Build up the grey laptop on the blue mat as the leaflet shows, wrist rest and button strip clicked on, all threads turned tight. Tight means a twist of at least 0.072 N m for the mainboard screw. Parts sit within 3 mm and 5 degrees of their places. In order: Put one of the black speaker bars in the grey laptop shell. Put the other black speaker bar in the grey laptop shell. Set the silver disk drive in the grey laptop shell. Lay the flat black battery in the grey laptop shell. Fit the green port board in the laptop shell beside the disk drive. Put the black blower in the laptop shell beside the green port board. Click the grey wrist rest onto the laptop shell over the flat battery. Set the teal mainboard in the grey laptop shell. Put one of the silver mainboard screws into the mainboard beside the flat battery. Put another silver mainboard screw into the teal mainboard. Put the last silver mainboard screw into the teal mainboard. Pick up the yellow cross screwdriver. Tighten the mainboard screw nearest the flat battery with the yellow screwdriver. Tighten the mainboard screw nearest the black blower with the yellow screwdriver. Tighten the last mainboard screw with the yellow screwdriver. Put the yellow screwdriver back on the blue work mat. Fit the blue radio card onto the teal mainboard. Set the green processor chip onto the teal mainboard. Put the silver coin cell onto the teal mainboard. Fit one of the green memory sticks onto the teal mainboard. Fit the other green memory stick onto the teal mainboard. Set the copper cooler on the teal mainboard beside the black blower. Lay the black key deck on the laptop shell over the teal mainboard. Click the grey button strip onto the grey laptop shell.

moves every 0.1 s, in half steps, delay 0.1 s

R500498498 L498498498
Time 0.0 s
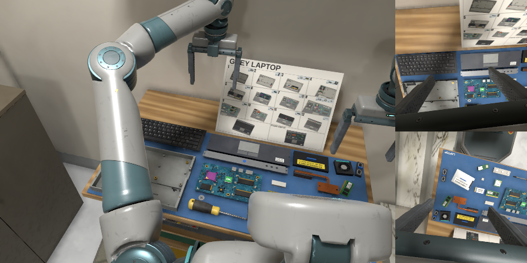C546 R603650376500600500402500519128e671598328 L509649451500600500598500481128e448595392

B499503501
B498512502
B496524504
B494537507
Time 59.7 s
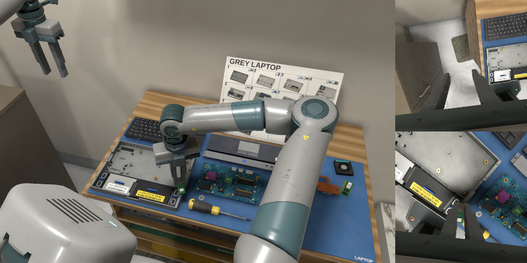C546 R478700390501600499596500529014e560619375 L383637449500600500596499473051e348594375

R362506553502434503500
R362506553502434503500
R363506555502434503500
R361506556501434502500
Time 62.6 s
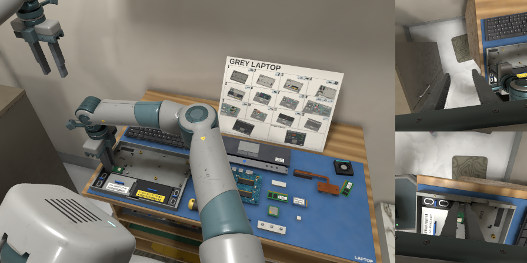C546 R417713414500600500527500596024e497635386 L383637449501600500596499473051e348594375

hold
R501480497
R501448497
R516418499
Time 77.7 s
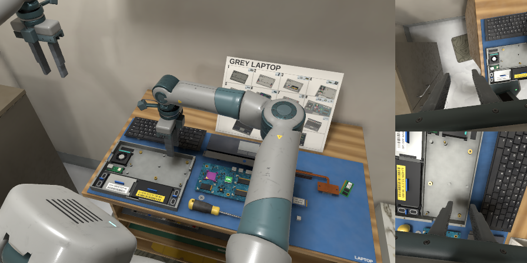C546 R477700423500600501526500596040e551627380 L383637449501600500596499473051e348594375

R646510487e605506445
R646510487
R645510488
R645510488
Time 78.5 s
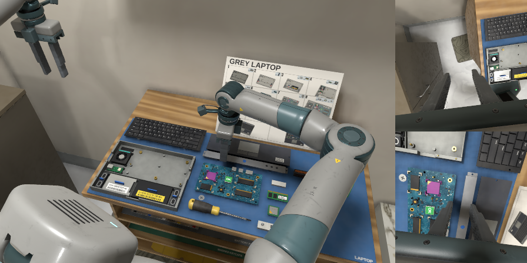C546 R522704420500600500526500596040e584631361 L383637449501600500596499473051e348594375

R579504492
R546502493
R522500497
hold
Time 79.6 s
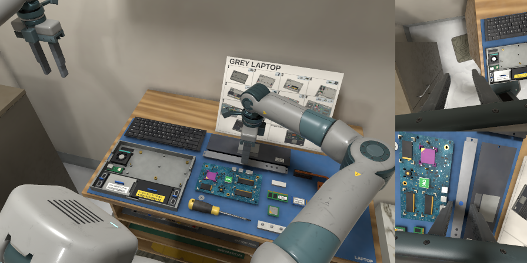C546 R538705419500600500527500596040e592632353 L383637449500600500596499473051e348594375

hold
hold
hold
R501514497500502500500e496502505
R501528497
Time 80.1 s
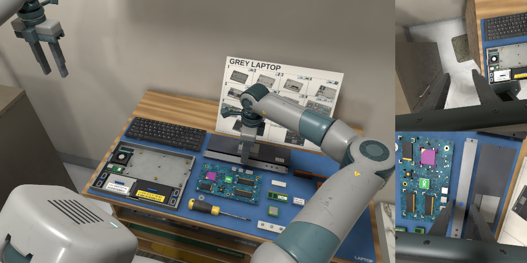C546 R538705419500600500527500596040e592632353 L383637449500600500596499473051e348594375

R501536497
R501534497
R501522497
hold
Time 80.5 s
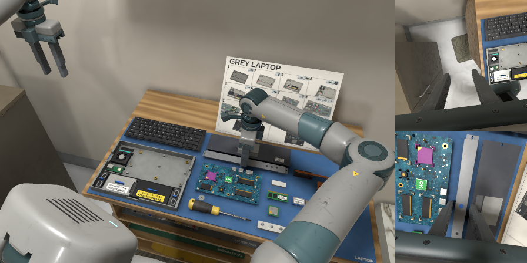C546 R538710419500600500527500596040e592634353 L383637449500600500596499473051e348594375

hold
R499500498
R499500498500500500481
hold
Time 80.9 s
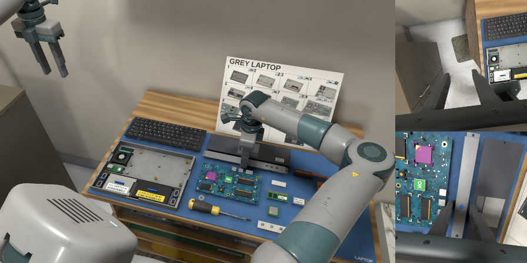C546 R538711419500600500527500596040e592635353 L383637449500600500596499473051e348594375

R499498498
hold
hold
R499498498500500500504
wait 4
R499498491
R497498488
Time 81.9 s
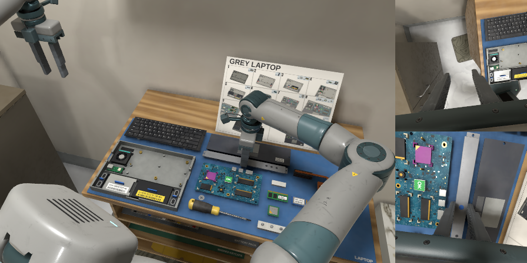C546 R538711419500600500527500596028e592635353 L383637449500600500596499473051e348594375

R497498488
hold
hold
hold
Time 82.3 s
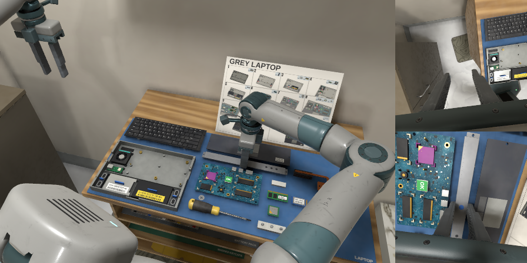C546 R537711418500600500527500596028e592635353 L383637449500600500596499473051e348594375

R501498497500500500510
R501498497500500500506
R501494497
R499476498
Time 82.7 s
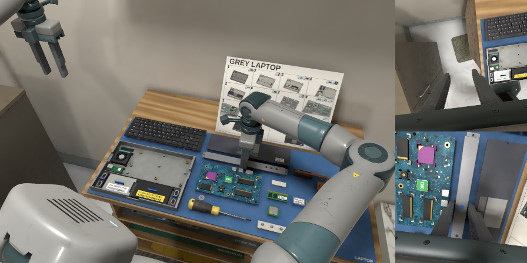C546 R538711418500600500527500596034e592635353 L383637449500600500596499473051e348594375

R500454500
R505442518
R514446539
R524470564
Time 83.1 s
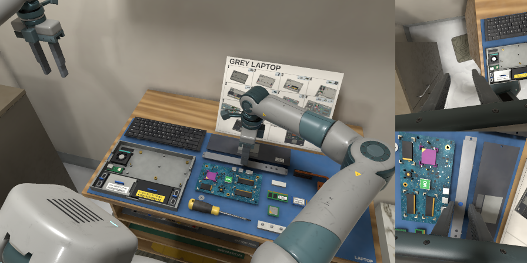C546 R538705419500600500527500596034e592633353 L383636449500600500596499473051e348594375

R530494579500500500540
R529510577500500500540
R524514564502500499540
R515510540502500499517
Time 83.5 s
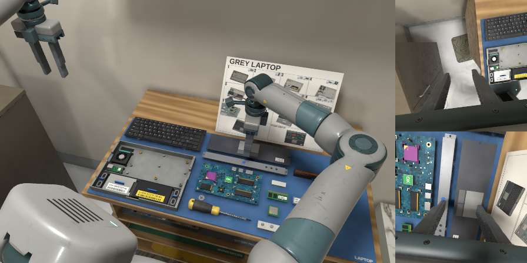C546 R542704431500600499527501596076e587632357 L383637449500600500596499473051e348594375

hold
hold
hold
hold
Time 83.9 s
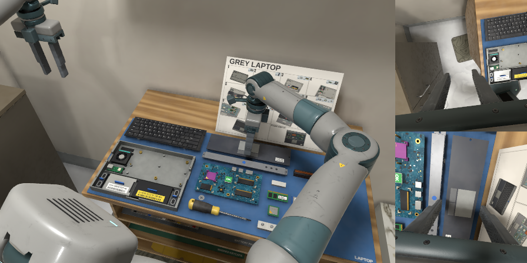C546 R544705435500600500527500596090e585633360 L383636449500600500596499473051e348594375

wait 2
R501508497
R501518497
R501528497
R500532500e493512507
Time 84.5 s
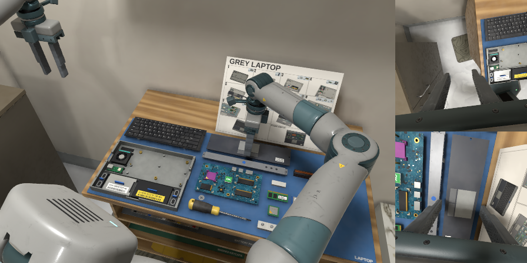C546 R544707435500600500527500596090e585634360 L383637449500600500596499473051e348594375

R500534500
R500530500
R501522497
hold
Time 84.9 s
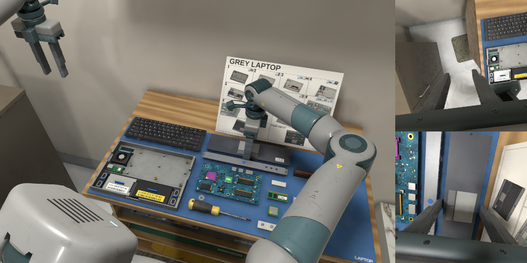C546 R544712435500600500527500596090e585635360 L383637449500600500596499473051e348594375

hold
hold
R499498498500500500484
hold
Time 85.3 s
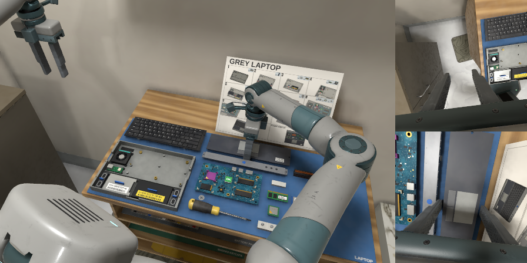C546 R544713435500600500527500596090e585636360 L383637449500600500596499473051e348594375

hold
hold
hold
R499498498500500500504
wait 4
R501464497
R495432496
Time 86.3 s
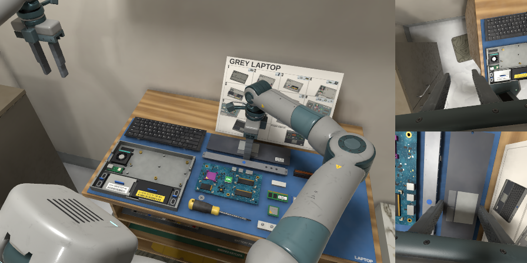C546 R544713435500600499527501596081e585636360 L383637449500600500596499473051e348594375

R474402486
R443400473
R409430458
R383464449
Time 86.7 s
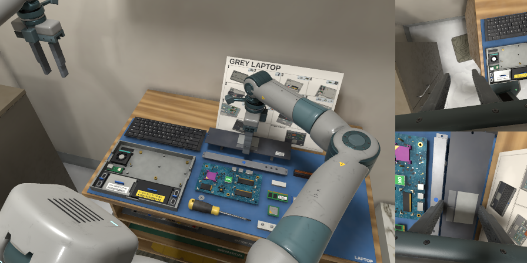C546 R541702433500600500528500596081e585631360 L383636449500600500596499473051e348594375

R368494442500500500500e464490529
R361508438e458492534
R358512437
R358512435
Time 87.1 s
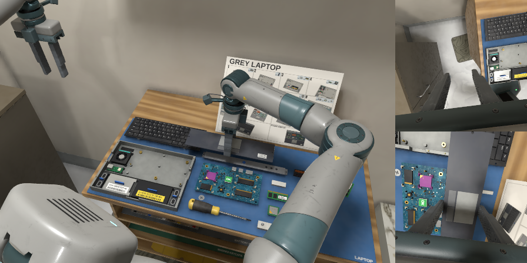C546 R521698425501600500528500596081e580628363 L383637449500600500596499473051e348594375

R359510436
R359512436
R359512436
R359512436e413500550
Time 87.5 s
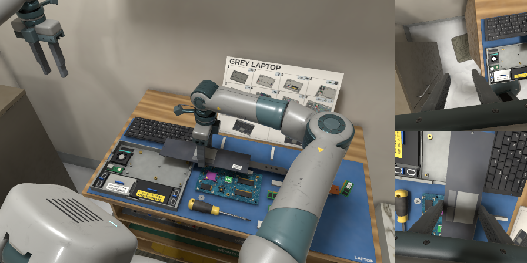C546 R499700415501600500528500596081e571627370 L383637449500600500596499473051e348594375

R358512437e407498549
R358510437e397498548
R359512436e389502547
R361512438
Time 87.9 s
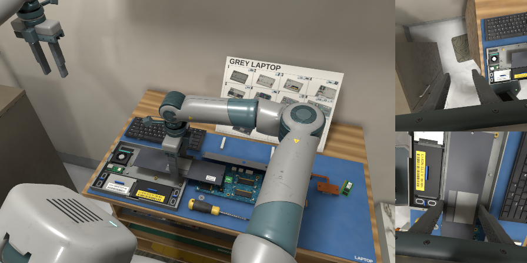C546 R477703406500600500528500596081e556626378 L383637449500600500596499473051e348594375

R363512438
R370510441501498502500
R391508451
R419504463
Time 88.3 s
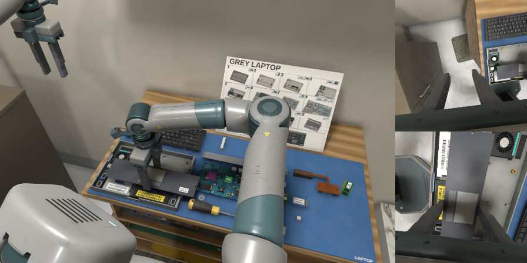C546 R455705396501600500527500596081e538627384 L383637449501600500596499473051e348594375

R453502477
hold
hold
hold
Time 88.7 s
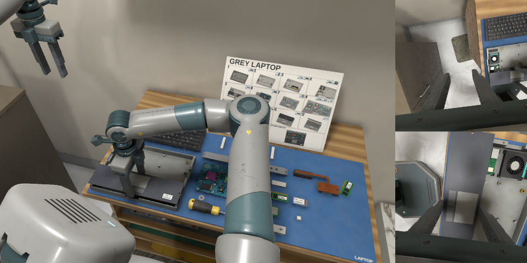C546 R444706391500600500527499596081e528627386 L383637449501600500596499473051e348594375

hold
hold
hold
hold
R503498498
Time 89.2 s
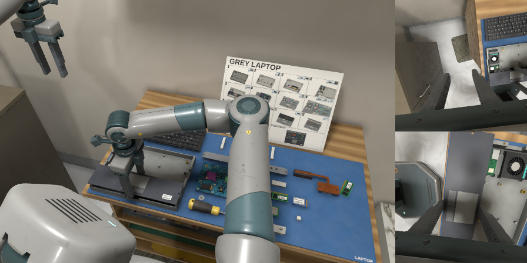C546 R444706391500600500527500596081e528628386 L383637449501600500596499473051e348594375

R505498497
hold
R503498498
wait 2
R501504497
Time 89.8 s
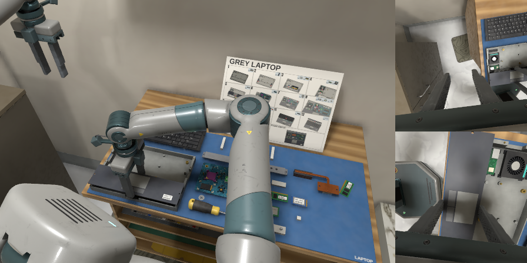C546 R445706391500600500527500596081e529628386 L383637449501600500596499473051e348594375

R501510497500502500500
R501514497
R501514497
R501512497
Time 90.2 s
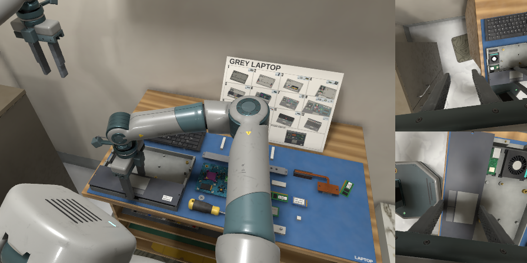C546 R444708391500600500527500596081e528628386 L383637449501600500596499473051e348594375

R501512497
hold
hold
R502500499
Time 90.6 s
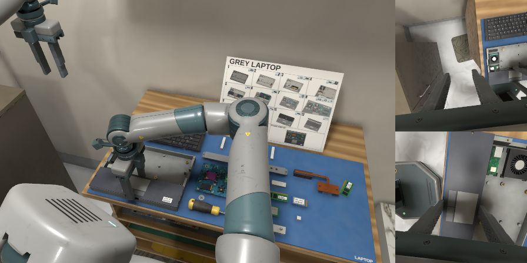C546 R444709391500600500528500596081e528630386 L383637449501600500596499473051e348594375

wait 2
R502506499
R502512499
R502520499
R502526499500500500500
hold
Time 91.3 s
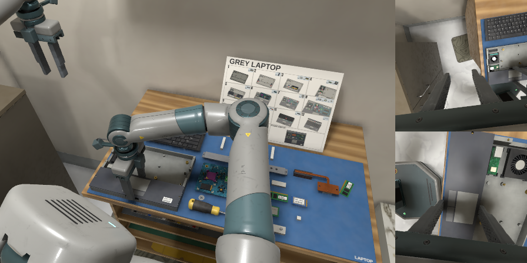C546 R444710391500600500528500596081e528630386 L383636449501600500596499473051e348594375

hold
R501524497
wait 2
R501516497
R501508497
R501500497
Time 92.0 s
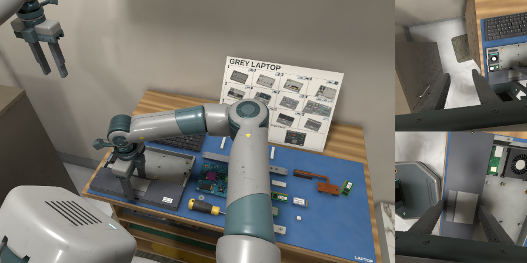C546 R444710391500600500528500596081e528631386 L383637449501600500596499473051e348594376

R501494497
R501492497
hold
hold
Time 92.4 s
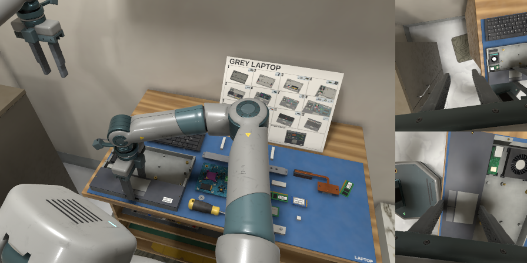C546 R444710391500600500528500596081e528631386 L383637450501600500596499473051e348594375

hold
hold
R501496497500500500510
R502492499500500500509
R502468499
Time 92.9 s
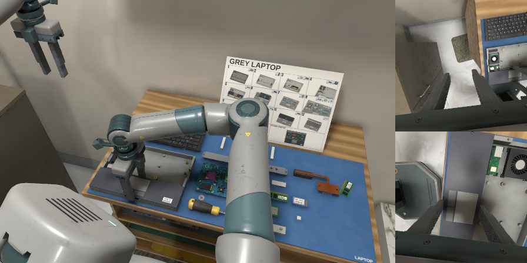C546 R444710391500600499528501596091e528630386 L383637449501600500596499473051e348594375

R509444499
R532428500e531454489
R562430502
R598454506
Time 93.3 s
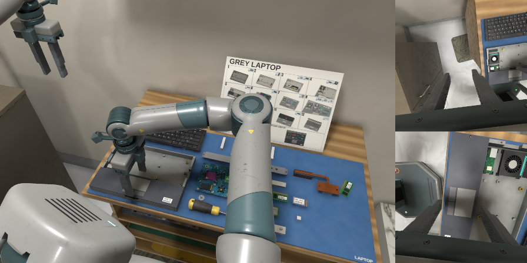C546 R446702391500600499528500596090e530626385 L382637449501600500596499473051e348594375

R621482507500500500460
R635502510500500500460
R640512511500500500460
R640516511500500500486
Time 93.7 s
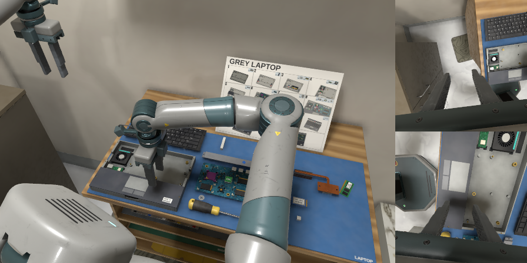C546 R465698393499600500528500596050e546623381 L383637449501600500596499473051e348594375

R640516511e621516444
R641516508e615514438
R641514508
R641514508
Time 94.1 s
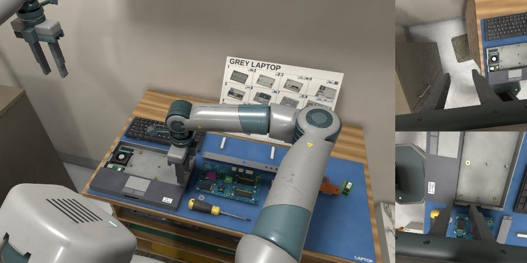C546 R487701395499600500528501596040e566626373 L383637449501600500596499473051e348594375

R640514511
R638516510
R630514510e581514427
R609512508
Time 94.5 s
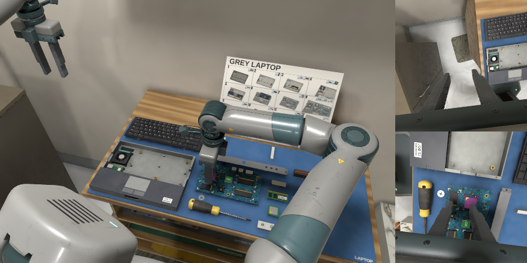C546 R509703397499600500528501596040e583629361 L383637449501600500596499473051e348594375

R584508506
R550504502
hold
hold
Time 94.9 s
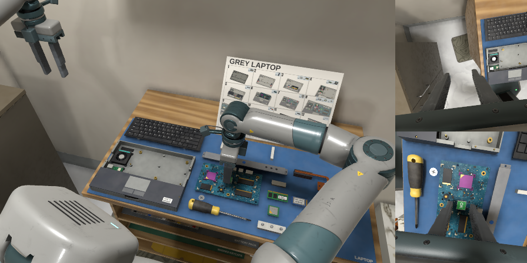C546 R522705399499600500528501596040e592630352 L383636449500600500596499473051e348594375

hold
R501498497502500499500
hold
hold
hold
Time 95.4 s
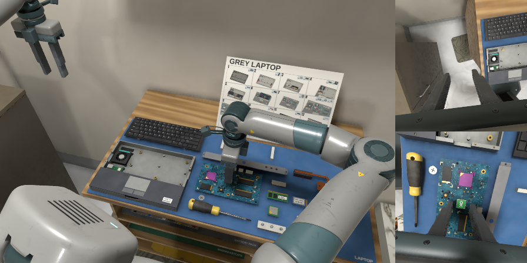C546 R522705399500600500528500596040e593630351 L383637449500600500596499473051e348594375

hold
hold
R497498499
hold
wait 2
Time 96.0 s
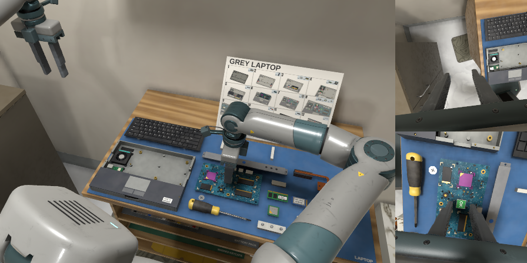C546 R522705399500600500528500596040e593630352 L383637449500600500596499473051e348594375

hold
R501512497
R501526497500498500500
R501538497
R501536497
